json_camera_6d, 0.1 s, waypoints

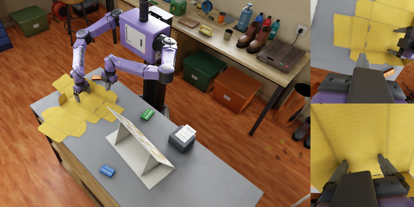R -499 -51 1648, -6 66 75, -51 62 -59, 92. L -308 -98 1540, -24 71 66, -84 -49 23, 0. Base. Camera 2065, 6 -66 -75
{"right": {"position": [-0.499, -0.051, 1.648], "rotation": [0.857, 0.416, -0.303, -0.511, 0.624, -0.590], "gripper": 0.092}, "left": {"position": [-0.308, -0.098, 1.540], "rotation": [-0.489, 0.502, -0.714, -0.840, -0.491, 0.230], "gripper": 0.000}, "base": [0.000, 0.000, 0.000]}

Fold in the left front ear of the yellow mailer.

{"right": {"position": [-0.500, -0.042, 1.658], "rotation": [0.857, 0.416, -0.304, -0.512, 0.621, -0.593], "gripper": 0.092}, "left": {"position": [-0.310, -0.095, 1.540], "rotation": [-0.491, 0.505, -0.710, -0.840, -0.490, 0.233], "gripper": 0.000}, "base": [0.000, 0.000, 0.001]}
